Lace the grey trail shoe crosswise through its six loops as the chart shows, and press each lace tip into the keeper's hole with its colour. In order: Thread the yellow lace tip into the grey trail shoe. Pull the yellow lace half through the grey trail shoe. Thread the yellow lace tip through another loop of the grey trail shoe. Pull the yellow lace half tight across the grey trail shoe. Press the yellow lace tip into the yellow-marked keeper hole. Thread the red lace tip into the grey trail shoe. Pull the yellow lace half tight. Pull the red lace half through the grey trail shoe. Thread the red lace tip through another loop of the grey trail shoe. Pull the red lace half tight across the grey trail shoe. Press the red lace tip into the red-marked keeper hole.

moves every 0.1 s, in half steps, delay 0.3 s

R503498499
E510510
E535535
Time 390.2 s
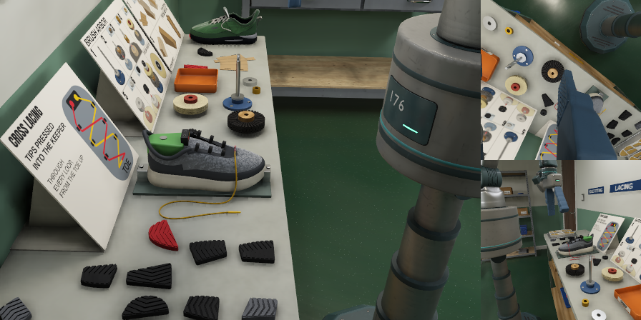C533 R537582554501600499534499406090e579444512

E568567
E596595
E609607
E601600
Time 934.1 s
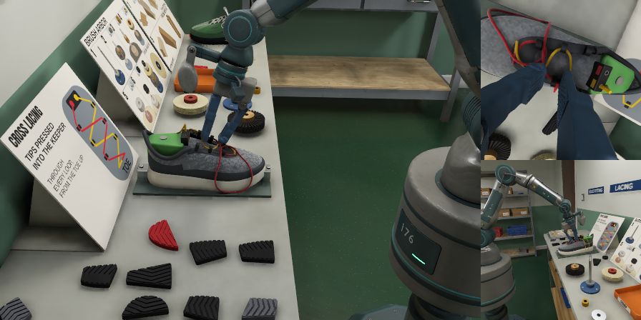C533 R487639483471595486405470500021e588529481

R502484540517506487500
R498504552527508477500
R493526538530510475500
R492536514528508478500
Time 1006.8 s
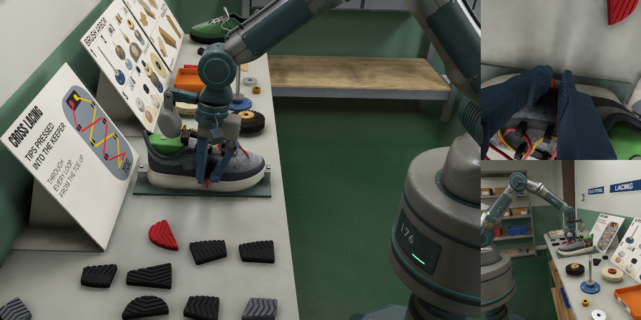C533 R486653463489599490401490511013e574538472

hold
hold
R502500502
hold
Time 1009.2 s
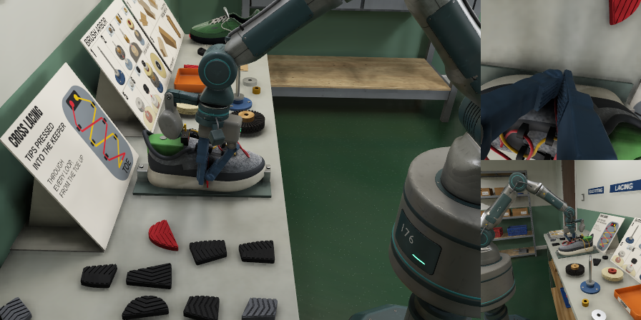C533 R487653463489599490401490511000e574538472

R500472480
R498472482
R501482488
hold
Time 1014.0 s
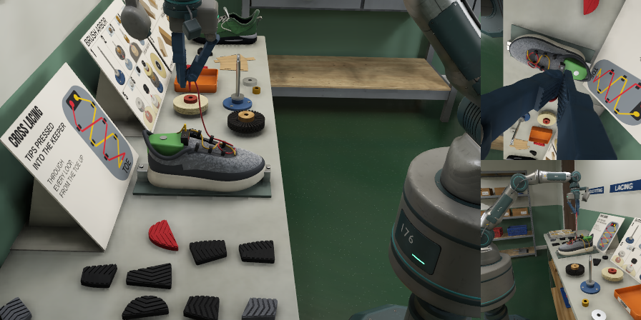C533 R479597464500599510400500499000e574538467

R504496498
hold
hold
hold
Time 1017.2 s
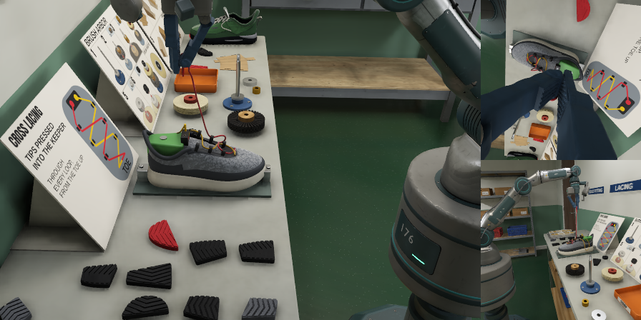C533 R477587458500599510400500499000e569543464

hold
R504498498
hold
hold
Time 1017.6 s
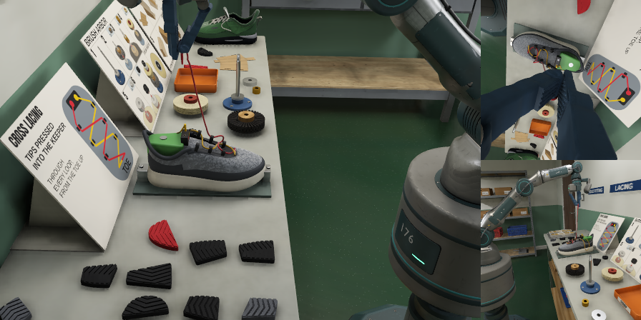C533 R476583464500600510400500499000e567545467

hold
hold
hold
hold
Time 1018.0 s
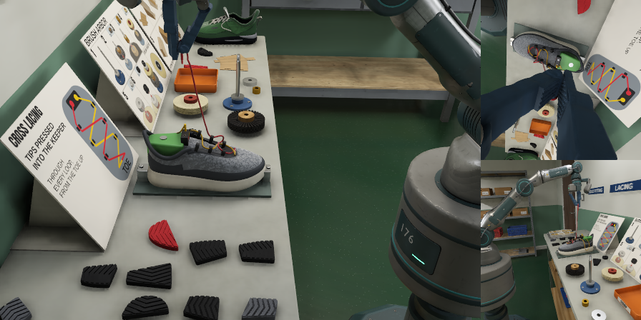C533 R476583464500599510400500499000e567545467

hold
hold
hold
hold
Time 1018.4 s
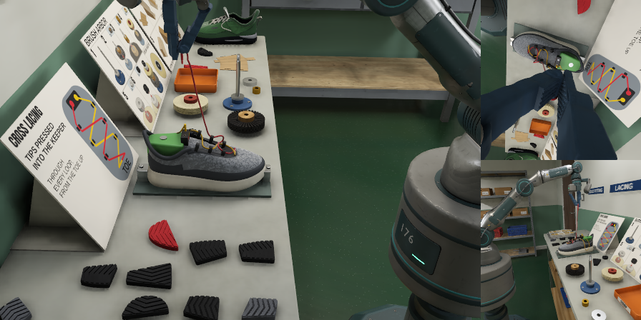C533 R476583464500599510400500499000e567545467

hold
hold
hold
hold
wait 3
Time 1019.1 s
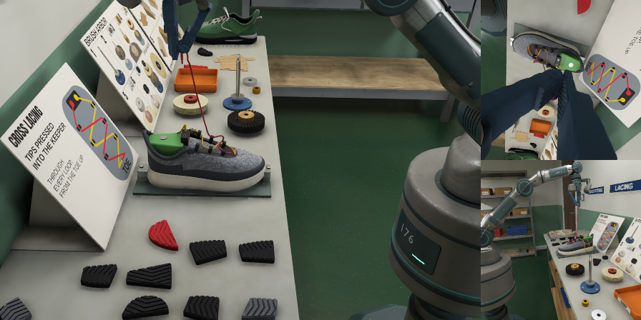C533 R476583464500599510400500499000e567545467

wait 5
R502490492500500504500
R502482486500500508500
R504478482500500510500
R506478484500500510500
R504478484500500510500
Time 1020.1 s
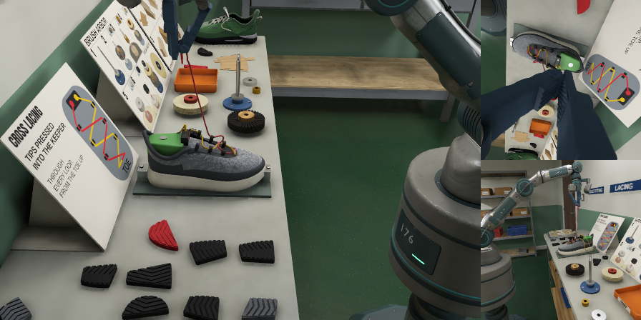C533 R476583464500599510400500499000e567545466

R502478484500500510500
R502478484500500510500
R504480484500500508500
R504486490
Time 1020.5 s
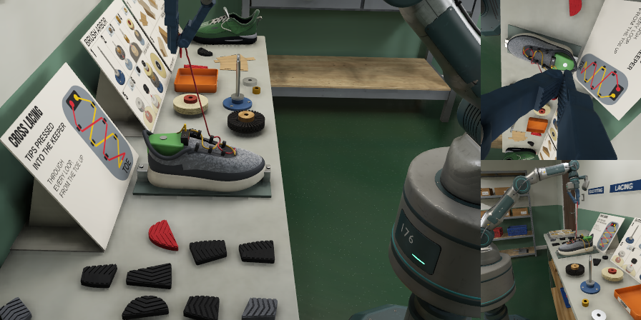C533 R476578460492599510400492499000e572541465

R502494496500500502500
hold
hold
hold
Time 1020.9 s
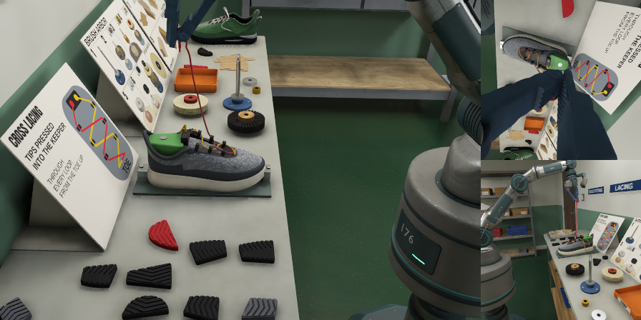C533 R476574457487599510401487499000e574538464

hold
R519504542500482496500
R531512581498466492500
R540512604496460490500
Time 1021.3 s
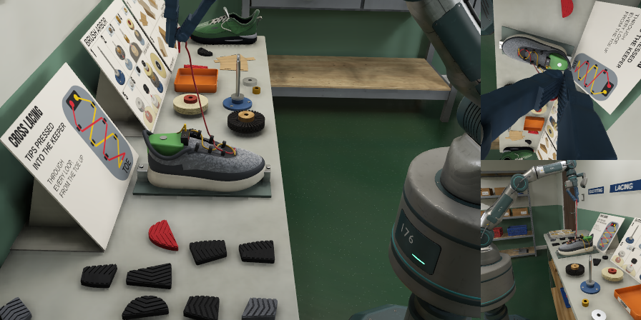C533 R476575457486599510401486499000e574538464

R539512601497458490500
R536514597498458489500
R538514596499458489500
R540516594498458489500
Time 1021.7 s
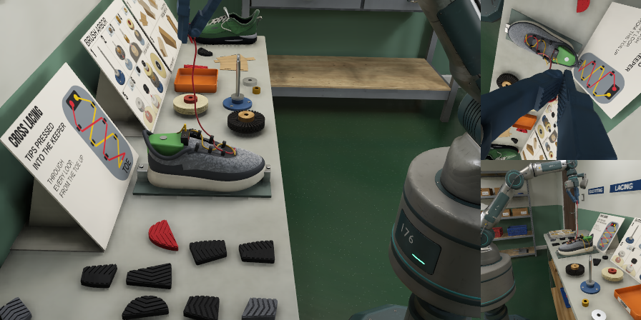C533 R480577471489599506403491480000e580533471

R542518590498458490500
R547528584499454493500
R553536575502446494500
R559546564501440496500
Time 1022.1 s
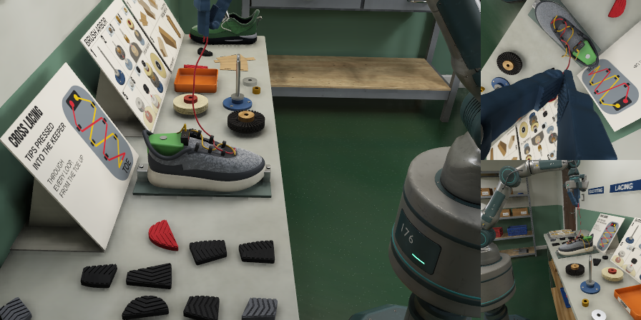C533 R488581492496600501413497450000e584531481

R562554557501434499500
R566560553502432499500
R568562548502432499500
R564560542502432499500
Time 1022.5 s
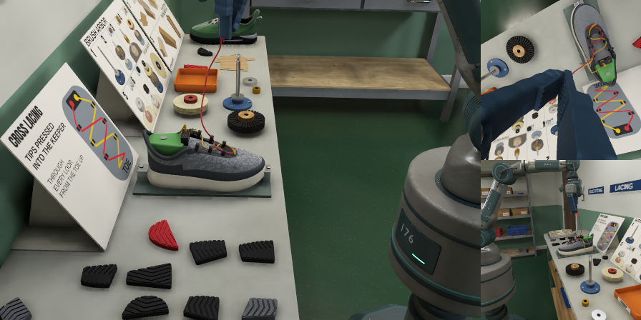C533 R498589509500600499439499421000e591527486

R560558537504432499500
R560556525508432497500
R560556517512432494500
R558554506519430490500
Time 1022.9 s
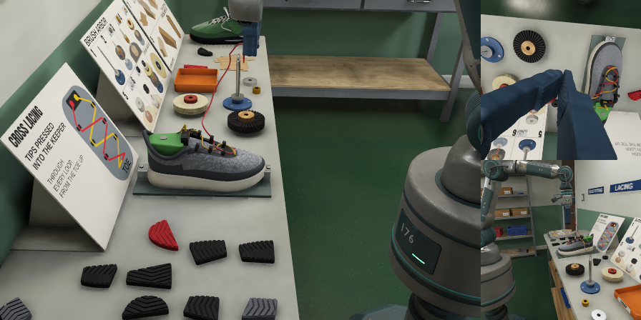C533 R512603520500600499486499401000e600523488

R556556497526430488500
R554554487528430487500
R554552481527430488500
R551552478527430487500
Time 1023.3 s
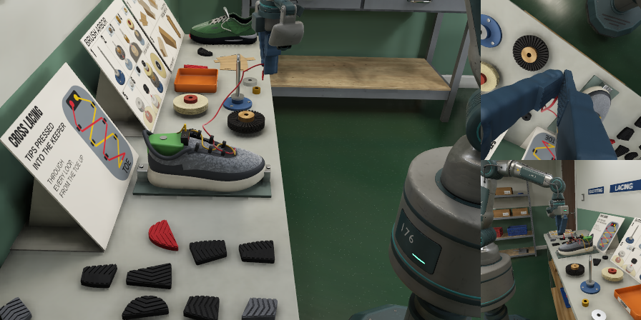C533 R524616524502600508537506407000e607520487

R548552476528432488500
R542550476527432489500
R536550475528434488500
R526542480530454493500
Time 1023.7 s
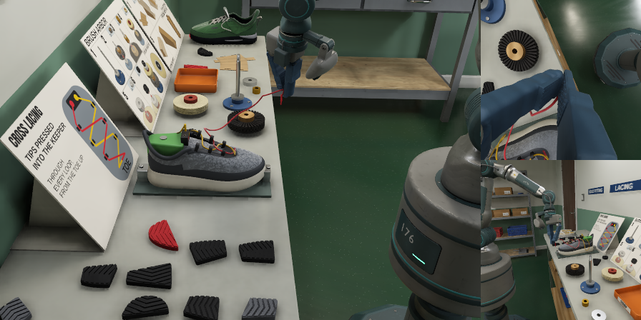C533 R535628521501596529579517442000e613518481

R516532483533476498500
R509526486533486502500
R510526488533488503500
R510526488535488503500
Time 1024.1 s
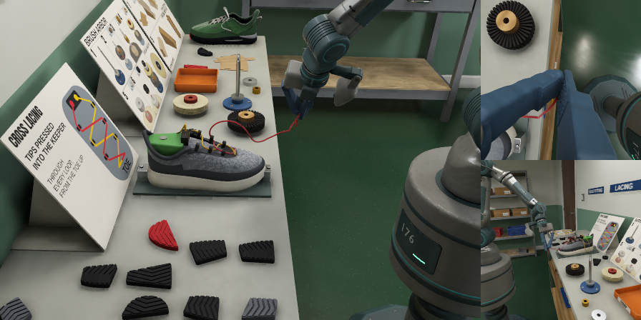C533 R543639517491588547597518486000e616517477

R506526487536488506500
R503526485536488506500
R503528483537488504500
R504534479545486504500
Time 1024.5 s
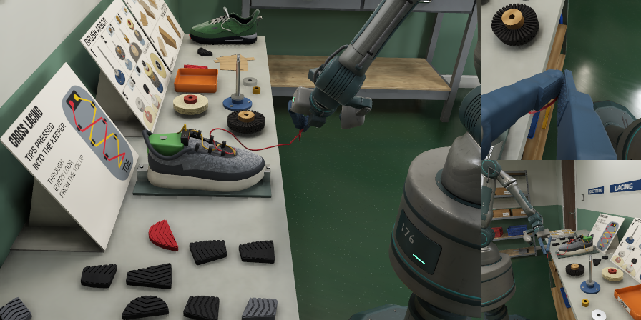C533 R544645514484572567598521501000e607519473

R504540475556482507500
R501542473558480508500
R501542473558480507500
R500542475557480506500
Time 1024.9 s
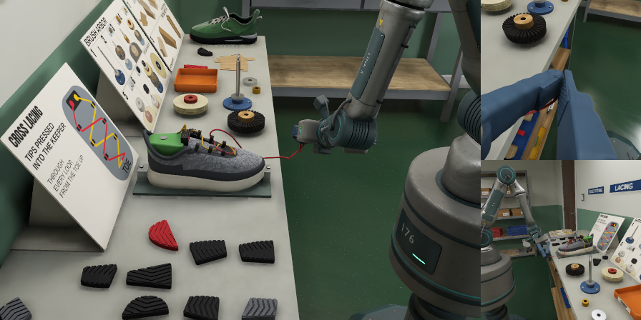C533 R545652511474549583596521518000e587529462

R493546473553482505500
R483550473545486505500
R478550475539488505500
R472546479535488504500
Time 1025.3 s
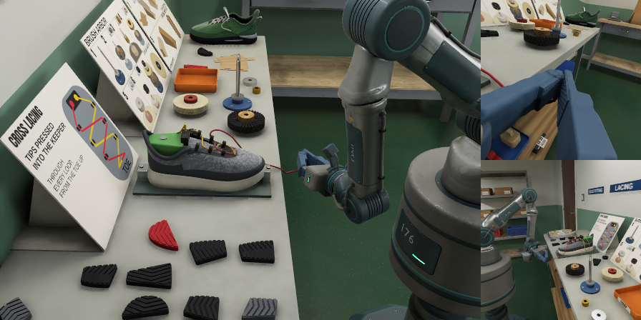C533 R544661504458509590591514540000e560561442

R466532485524492502500
R467516493512496502500
R481502499
hold
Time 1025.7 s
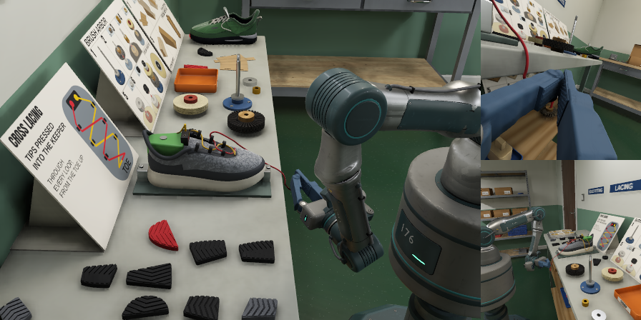C533 R540671499451483585586504551000e549593434

hold
hold
hold
hold
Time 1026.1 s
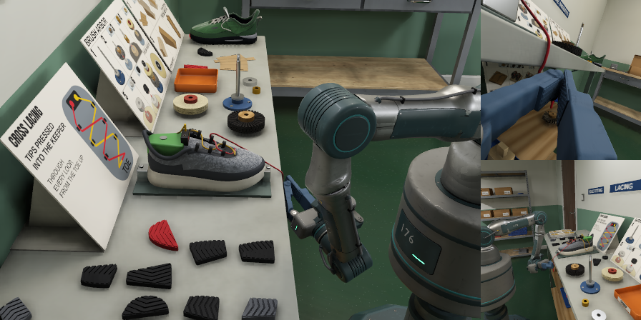C533 R534674498449476582585500553000e547598436

R500500500
R499500502
hold
hold
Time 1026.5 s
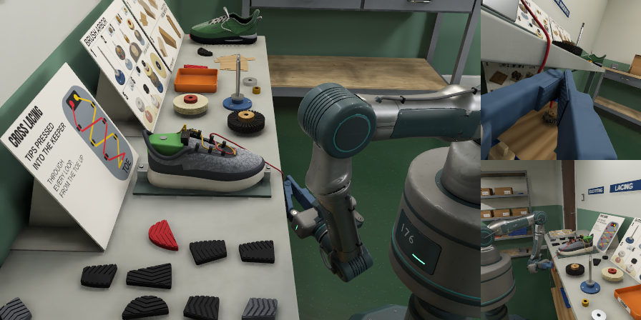C533 R534674498449476582585500553000e547598436

hold
hold
R503498499500500500515
hold
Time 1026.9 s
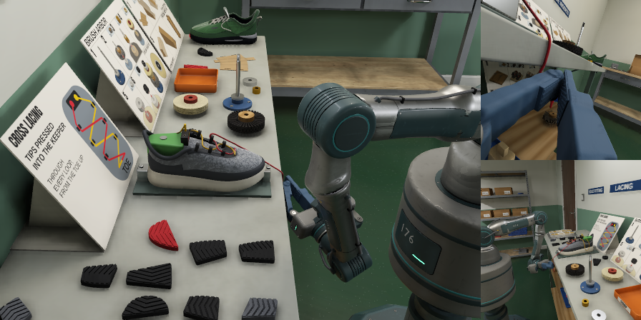C533 R534674498449476582585500553000e547598437

R502498501
hold
hold
hold
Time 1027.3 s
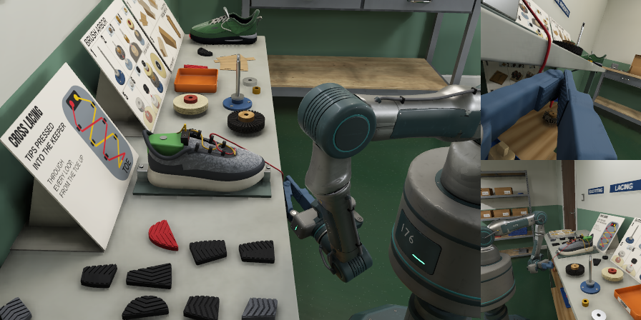C533 R534674498449476582585500553001e547598436

hold
hold
R501498498
R511504488
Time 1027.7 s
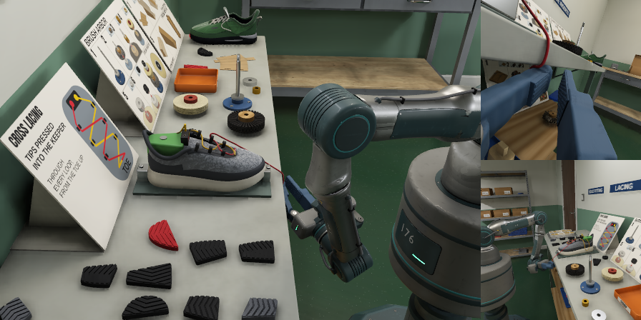C533 R534675498449476582585500553014e547598436

R518510476
R525512471
R525512474
R525514474
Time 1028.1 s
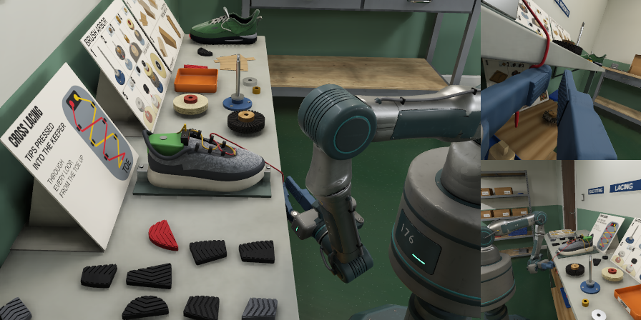C533 R535675497448476582585500553015e547599435

R521512476500500500500
R514506486
hold
hold
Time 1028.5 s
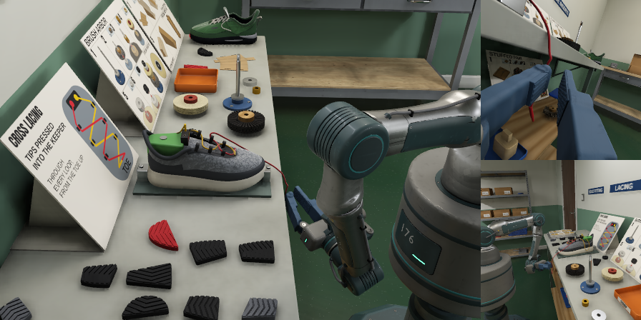C533 R539678491448476582585500553015e551603426

hold
hold
hold
hold
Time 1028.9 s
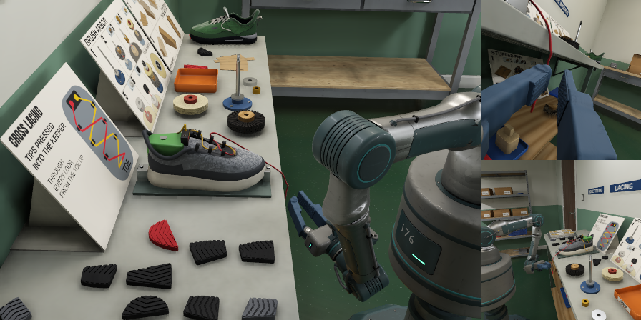C533 R542679489448476582585500553015e553604423

hold
hold
hold
hold
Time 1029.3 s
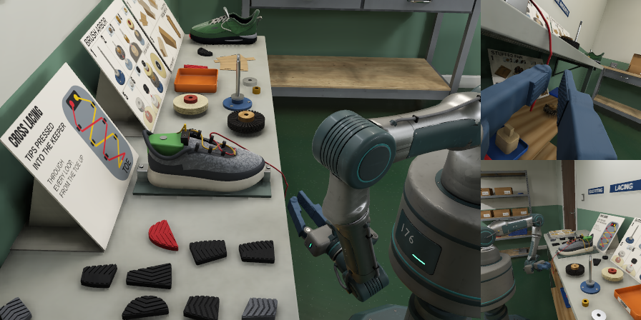C533 R542679489448476582585500553015e553604423

hold
hold
hold
hold
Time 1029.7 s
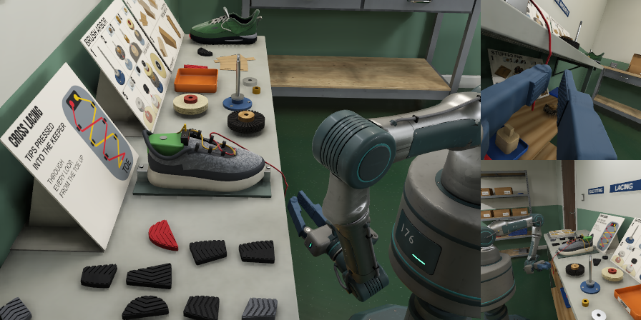C533 R542679489448476582585500553015e553604423

hold
hold
hold
hold
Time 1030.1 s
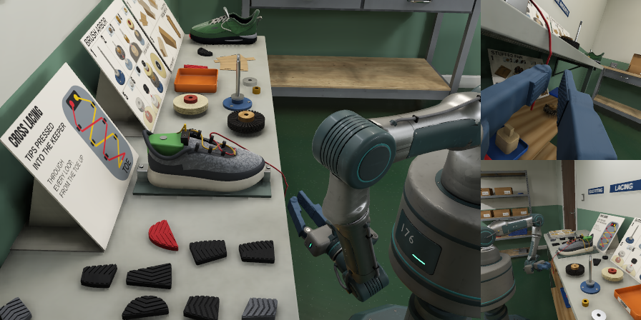C533 R542679489448476582585500553015e553604423

hold
hold
hold
hold
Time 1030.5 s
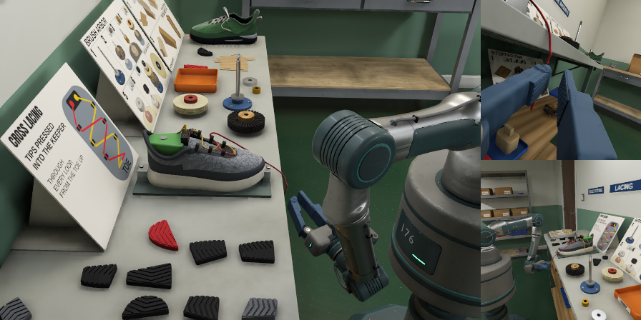C533 R542679489448476582585500553015e553604423

R498500499
R488514497
R477528494
R473532497
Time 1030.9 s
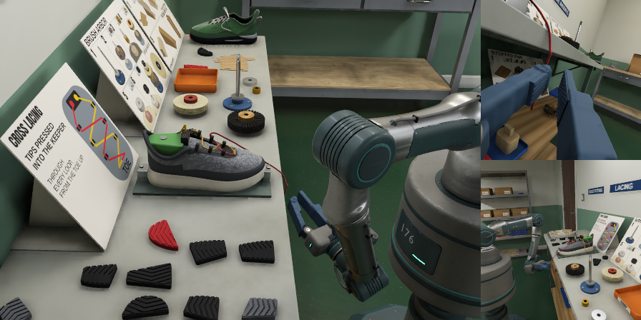C533 R542679489448476582585500553015e553604423

R476526501
R480512508
R482500517
R483494522
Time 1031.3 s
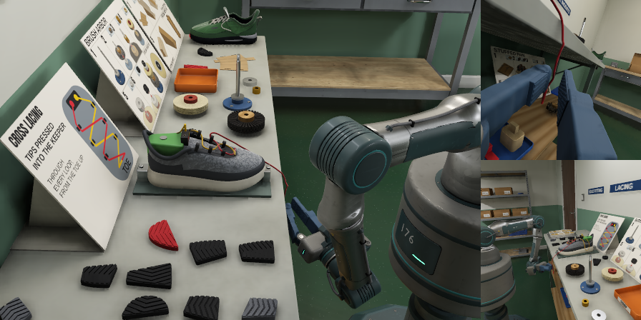C533 R537684488449476582585500553015e552608424

R486492522
R491494513
hold
hold
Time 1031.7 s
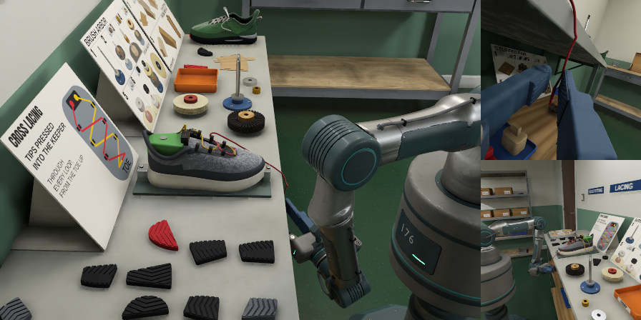C533 R533686491449476582585500553015e549609429

hold
hold
hold
R498496503
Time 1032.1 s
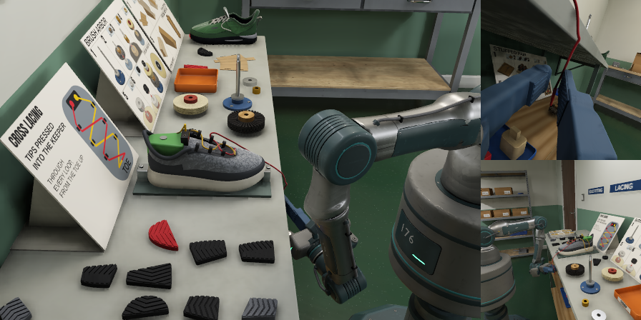C533 R532686492448476582585500553015e548609431

R494496508
R492496512
R493496510
R497496505
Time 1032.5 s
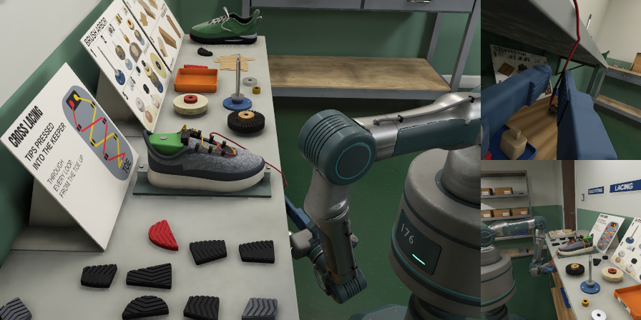C533 R531685492448476582585500553015e548608432

hold
hold
hold
hold
